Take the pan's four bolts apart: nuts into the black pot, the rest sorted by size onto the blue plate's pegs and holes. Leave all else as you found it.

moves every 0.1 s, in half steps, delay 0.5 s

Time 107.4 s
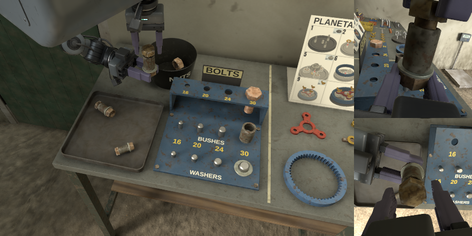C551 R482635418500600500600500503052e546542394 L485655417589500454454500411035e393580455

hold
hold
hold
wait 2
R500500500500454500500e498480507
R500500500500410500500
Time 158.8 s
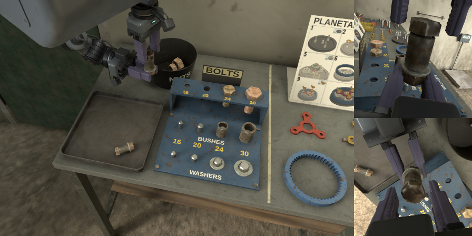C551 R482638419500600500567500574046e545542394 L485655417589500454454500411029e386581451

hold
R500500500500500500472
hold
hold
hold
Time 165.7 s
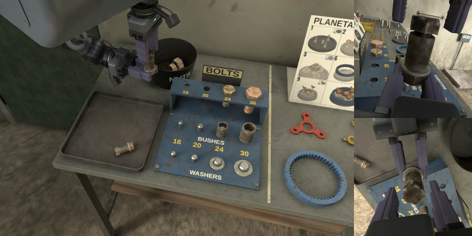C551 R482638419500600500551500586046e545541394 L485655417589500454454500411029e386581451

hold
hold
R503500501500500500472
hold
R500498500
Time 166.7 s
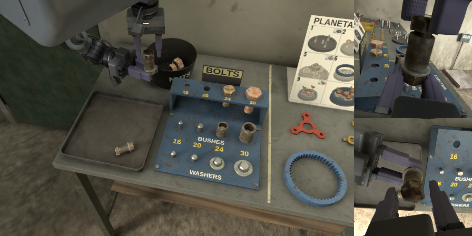C551 R483638419500600500600500505046e546543393 L485655417589500454454500411029e386581451

R500500500500454500500e497478510
R500500500500410500500
R500500500500396500500
R500500500500394500500
R500500500500394500500e485460516
R500500500500394500500e494482507
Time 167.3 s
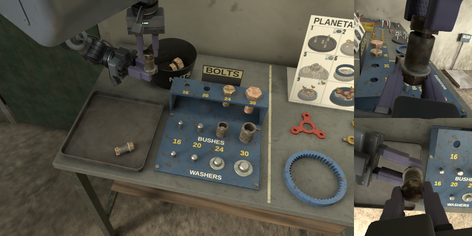C551 R482637419500600500600500510030e546543393 L485655417589500454454500411029e386581451

R500500500500394500500
R499500498500394500500e498500501
R500500500500394500500e500502500
R500500500500394500500e500502500
R500500500500394500500e500498500
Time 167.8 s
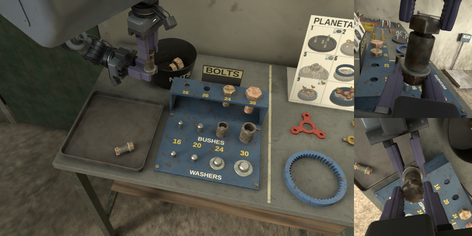C551 R482637419500600500546500589030e544534397 L485655417589500454454500411029e386581451

R500500500500394500500e500500500
R500500500500394500500e500502500
R499500498500392500500e500500500
R499500498500392500500e501508497
R500500500500394500500
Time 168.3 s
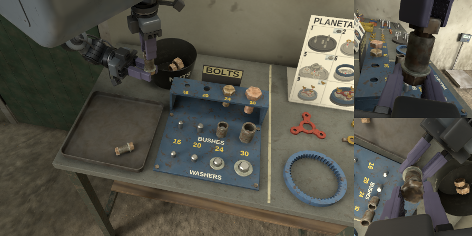C551 R482637419500600500450500587030e543533397 L485655417589500454454500411029e386581451

R500500500498394501500e500500500
R500500500500394500500e500500500
R499500498500394500500e500502500
R499500498500394500500e500498500 L500498500
R500500500500394500500e502500499
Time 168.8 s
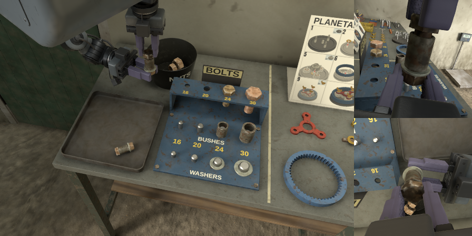C551 R482637419500600501400500504030e543533397 L485655417589500454454501411029e386581451

R502500499498394501500e500502500
R500500500498394501500e502500499
R500498500500394500500e503506497
R500500500500394500500
R500500500500400500516e492480507
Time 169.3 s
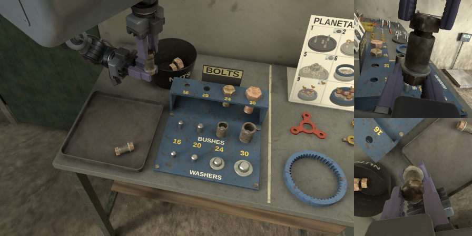C551 R482637419500600501443500418030e543532398 L485655417589500454454500411029e386581451

R502500499500438500500
R500500500500478500500
hold
hold
hold
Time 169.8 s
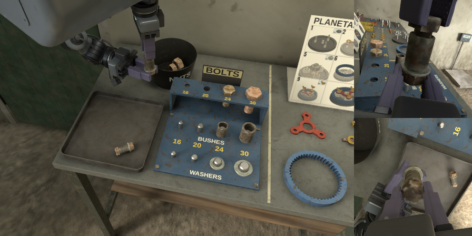C551 R482637419500600500539500408030e543532398 L485655417589500454454500411029e386581451

hold
hold
R500500500500544500500
R500500500500590500500
R500500500500606500500
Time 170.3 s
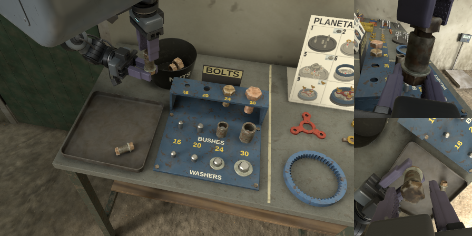C551 R482637419500600500555500416046e542530398 L485655417589500454454500411029e386581451

R501500502500606500500
R500500500500606500500
R502500499500606500500
R502500499500606500500e501508497
R500500500500606500500e498500501
R498500501500606500500e500500500
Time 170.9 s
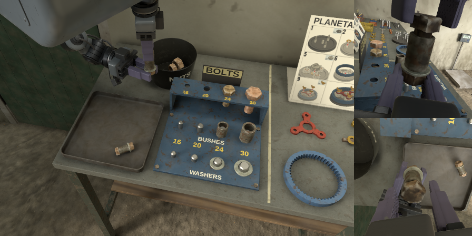C551 R482637419500600500495500400046e544535396 L485655417589500454454500411029e386581451

R499500498500606500500e497494503
R500500500500606500500e499494503
R500500500500606500500e499496503
R500500500500606500500e500502500
R500498500500606500500e498500501
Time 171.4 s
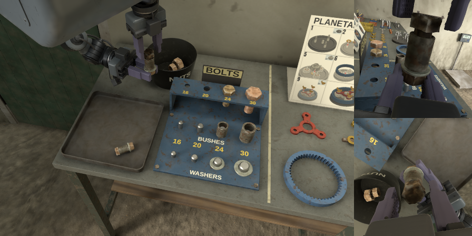C551 R482637419500600500413500451046e546541394 L485655417589500454454500411029e386581451

R500500500500606500500e498500501
R500500500500606500500e498500501
R500500500500606500500e500500500
R499500503500606500500e498500501
R500500500500606500500e499506498
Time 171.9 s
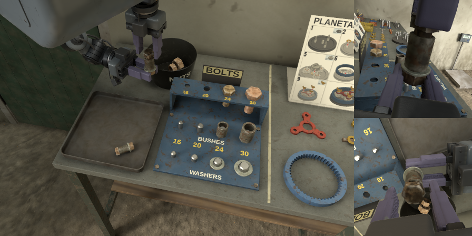C551 R482637418500600500412500548046e546540394 L485655417589500454454500411029e386581451

R500500500500606500500e500500500
R500500500500606500500e500500500
R500500500500606500500e500500500
R500500500500606500500e500500500
R500500500500606500500e502500499
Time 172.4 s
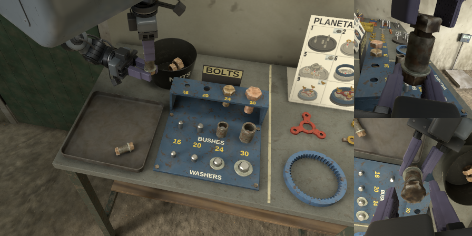C551 R482637419500600500493500600046e545540395 L485655417589500454454500411029e386581451

R500500500500606500500e502500499
R500500500500598500500
R500500500500562500500
R500500500500522500500
hold
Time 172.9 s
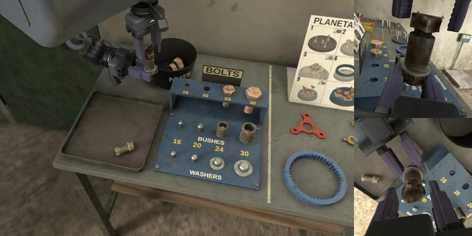C551 R482637419500600500581500559046e545540394 L485655417589500454454500411029e386581451

R501500502500500500472
hold
hold
hold
hold
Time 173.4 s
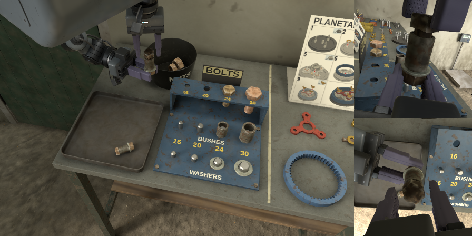C551 R482637419500600500600500505046e546543394 L485655417589500454454500411029e386581451

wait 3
R500500500500454500500
R500500500500410500500e496468512
R500500500500396500500
R500498500500394500500
R500498500500394500500e487460516
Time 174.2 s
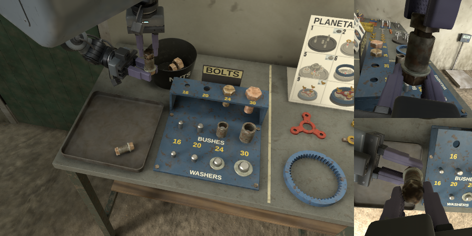C551 R482637419500600500600500505030e546543394 L485655417589500454454500411029e386581451

R500500500500394500500e491474510
R500500500500394500500e497490503
R500500500500394500500e505506496
R500498500500394500500
R500500500500394500500e502500499
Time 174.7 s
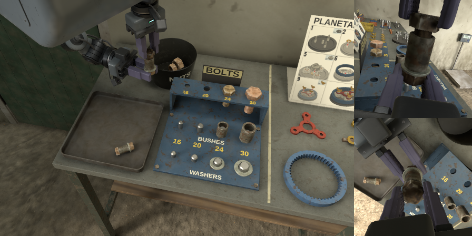C551 R482637419500600500571500571030e544536396 L485655417589500454454500411029e386581451

R500500500500394500500e502502499
R500500500500394500500e502502499
R500498500500392500500e500498500
R500498500500394500500e500498500
R500500500500394500500e502500499
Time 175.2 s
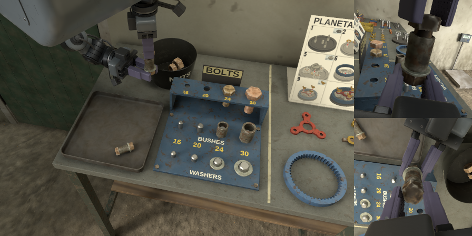C551 R482637419500600500478500598030e543532397 L485655417589500454454500411029e386581451

R500500500500394500500e500500500
R500498500500394500500e502500499
R500498500500394500500e502498499
R500500500500394500500e502502499
R500500500500392500500e497492503
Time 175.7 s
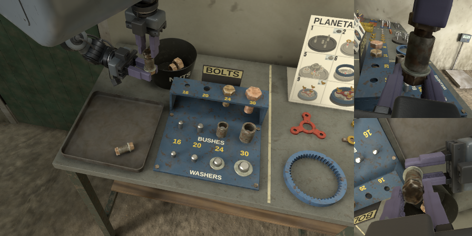C551 R482637419500600500406500534030e543532397 L485655417589500454454500411029e386581451

R500500500500394500500e500500500
R500498500500394500500e502498499
R500500500500394500500e500500500
R500498500500394500500e505508496
R500498500500394500500e500500500
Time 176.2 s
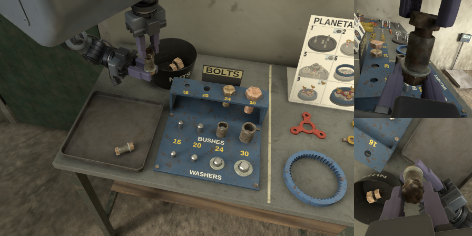C551 R482637419500600500421500438030e543532397 L485655417589500454454500411029e386581451

R500500500500400500516
R500500500500438500500
R500498500500478500500
hold
hold
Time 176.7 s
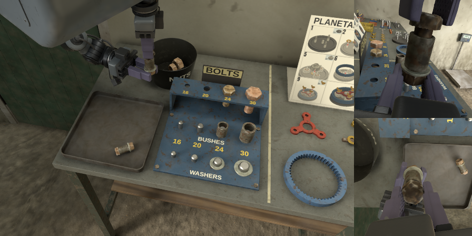C551 R482636419500600500510500401030e543533397 L485655417589500454454500411029e386581451

hold
hold
hold
R500500500500546500500
R500500500500590500500
